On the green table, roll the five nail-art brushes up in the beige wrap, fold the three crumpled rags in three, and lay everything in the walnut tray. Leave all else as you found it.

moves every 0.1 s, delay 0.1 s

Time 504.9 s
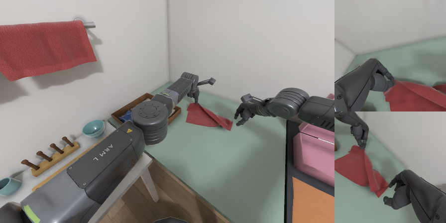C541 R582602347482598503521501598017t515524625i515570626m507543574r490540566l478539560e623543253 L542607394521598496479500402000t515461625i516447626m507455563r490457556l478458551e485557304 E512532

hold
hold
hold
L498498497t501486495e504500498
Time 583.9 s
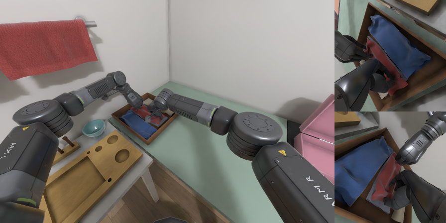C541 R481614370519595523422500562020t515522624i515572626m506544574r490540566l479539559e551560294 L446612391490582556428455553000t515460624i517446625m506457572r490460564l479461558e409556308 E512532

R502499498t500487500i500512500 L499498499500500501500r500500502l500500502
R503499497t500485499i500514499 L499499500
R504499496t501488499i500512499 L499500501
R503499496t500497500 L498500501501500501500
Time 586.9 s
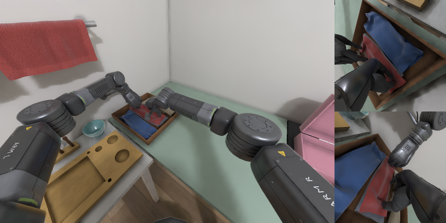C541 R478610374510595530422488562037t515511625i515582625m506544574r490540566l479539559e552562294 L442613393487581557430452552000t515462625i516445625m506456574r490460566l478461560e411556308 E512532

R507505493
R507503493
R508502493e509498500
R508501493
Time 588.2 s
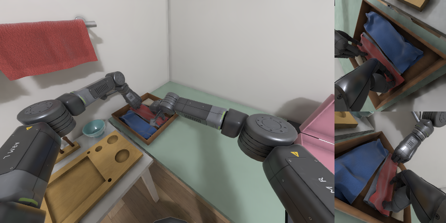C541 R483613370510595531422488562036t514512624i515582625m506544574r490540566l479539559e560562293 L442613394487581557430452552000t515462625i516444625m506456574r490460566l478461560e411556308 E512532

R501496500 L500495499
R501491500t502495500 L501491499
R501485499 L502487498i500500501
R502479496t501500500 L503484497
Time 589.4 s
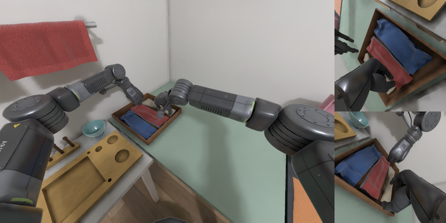C541 R493595362510595531422488562037t515511624i515582625m506544574r490540566l479539559e574553292 L447603390487581558430452552000t515462625i516444626m506456574r490460566l478461560e408551307 E512532

hold
hold
R505497496500501500500t500497500i500503500 L507498494500499500500t500502500i500498500
R509496493t500492500i500509500 L513498490499498499500t500507500i499493500
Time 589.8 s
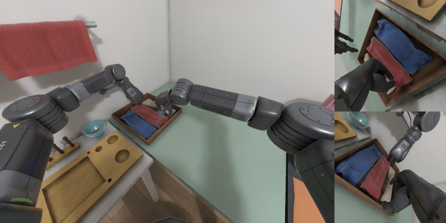C541 R493595362510595531422488562037t515511624i515582625m506544574r490540566l479539559e575551291 L447603390487581557429452552000t515462625i516444626m506456574r490460566l478461560e408551307 E512532

R513494490499502501500t500488500i500512500 L517498486499497498500t500512500i499487500
R515494489499502501500 L518498486498496497500t500516500i499483500
R516494488499503501500 L519498485498495497500t500518500i500482500
R517494488499503501500 L521497484497495496500t500519500i500482500
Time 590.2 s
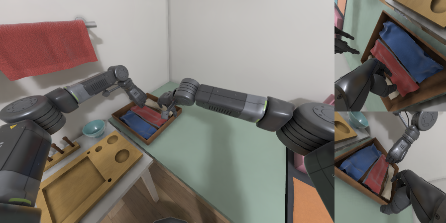C541 R498594358510595530424488564054t515500624i515594625m506544574r490540566l479539559e579551290 L453603385487582555426455550018t515476625i515430626m506456574r490460566l478461560e407551306 E512532

R518494486499503501500 L522496483497495496500t500519500i500482500e498497498
R520493485499503501500 L523495482497495496500t500516499i500485499
R522493484499503500500 L524494481497495496500
R524493483499503501500 L525494481497494496500t500505500
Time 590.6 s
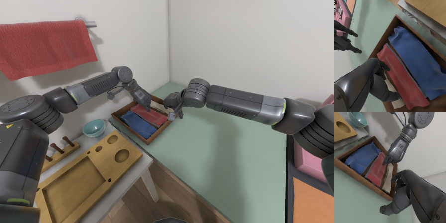C541 R505591353510595528427488567055t515499624i515594625m506544574r490540566l479539559e587550287 L462602378488585551420461546051t515498624i515408626m506456574r490460566l478461560e406550306 E512532

R525493482499503501500e524495487 L525493481497494496500
R527493481499504501500e524494486 L526492480497494495500
R528492481498504501500 L527490480497494495500
R529494480498504501500 L526490480497493495500
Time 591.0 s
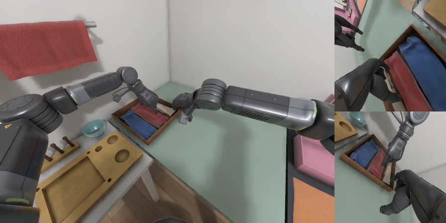C541 R516589346510596526431488571055t515499624i515594625m506544574r490540566l479539559e599548280 L473599370489588546414469540055t515501625i515406625m506456574r490460566l478461560e405549306 E512532

R530493479498504501500 L527489480496493495500e503494501
R530493478499504501500 L527489480496493495500e505493502
R531493478499504501500 L526488480496493495500
R532493478499504501500 L525488480497493495500
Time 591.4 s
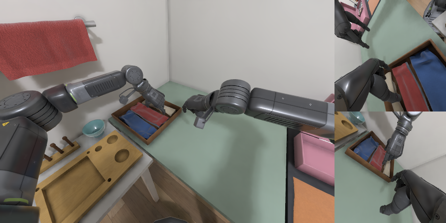C541 R526587338510597524435488575055t515499624i515594625m506544574r490540566l479539559e607547274 L482595363491591541409475533055t515501625i515406625m506456574r490460566l478461560e406547306 E512532

R532495478498503501500 L524489480497494495500
R533495478498503501500 L525488481497494495500
R533495478498504501500e525497469 L525487481496494495500
R532495478499504501500 L524487482496493495500
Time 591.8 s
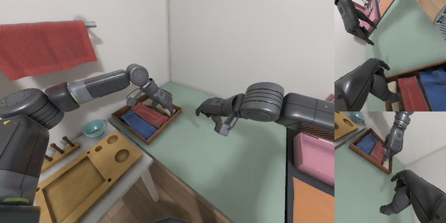C541 R540585329509597522439488578055t515499624i515594625m506544574r490540566l479539559e619547261 L493591355494593536405484525055t515501625i515406625m506456574r490460566l478461560e408546307 E512532

R532495478499504500500 L522488482497493495500e506492502
R531496479498503500500 L521489483497494495500e507491502
R530496480498503501500 L520490483497495495500
R528496481499503501500 L520490484497495496500
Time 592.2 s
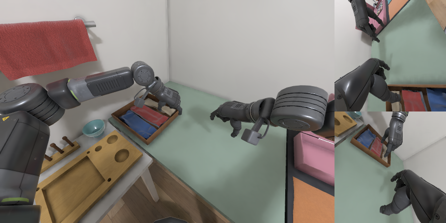C541 R553583321509598520443489581055t515499624i515594625m506544574r490540566l479539559e627547248 L502587348497595531402491518055t515501625i515406625m506456574r490460566l478461560e410542308 E512532

R527497481499503501500 L518492485497495496500
R525497483499503500500 L517492486498495496500
R524498484499503500500 L515492487498495496500
R522497485499502500500 L514492487498496497500
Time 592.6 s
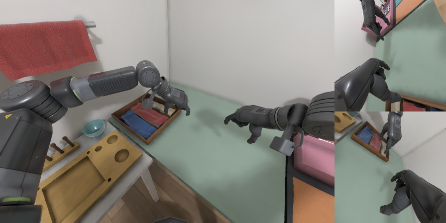C541 R563583315509598518447489584055t515499624i515594625m506544574r490540566l479539559e632549236 L509584343500596528401497511055t515501625i515406625m506456574r490460566l478461560e413541309 E512532

R520498486499502501500 L512493489498497497500
R517498488 L511495490498497498500
R510498493 L506497493
R503498497
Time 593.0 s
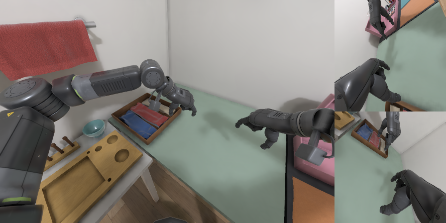C541 R570582310508598517448489585055t515499624i515594625m506544574r490540566l479539559e634550227 L514582339501597525400499507055t515501625i515406625m506456574r490460566l478461560e415540310 E512532

hold
hold
hold
hold
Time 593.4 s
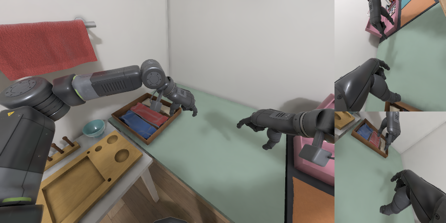C541 R570582310509598517448490585055t515499624i515594625m506544574r490540566l479539559e634550227 L513582339501597525400499507055t515501625i515406625m506456574r490460566l478461560e415540310 E512532

R498499499 L498499500
hold
hold
hold
hold
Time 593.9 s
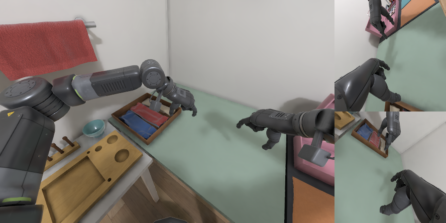C541 R570582310509598517448490585055t515499624i515594625m506544574r490540566l479539559e634550227 L513582340501597525400499507055t515501625i515406625m506456574r490460566l478461560e415540310 E512532

hold
hold
hold
hold
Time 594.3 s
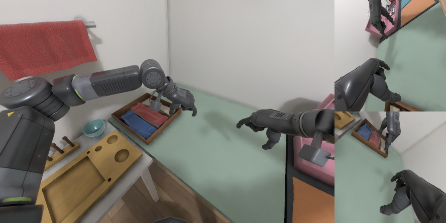C541 R570582310509598517448490585055t515499624i515594625m506544574r490540566l479539559e634550227 L513582340501597525400499507055t515501625i515406625m506456574r490460566l478461560e415540310 E512532

hold
hold
hold
hold
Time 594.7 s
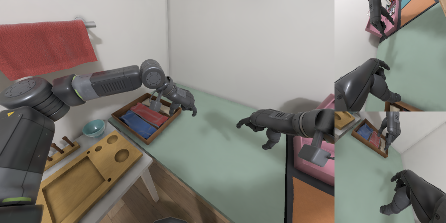C541 R570582310509598517448490585055t515499624i515594625m506544574r490540566l479539559e634550227 L513582340501597525400499507055t515501625i515406625m506456574r490460566l478461560e415540310 E512532

done
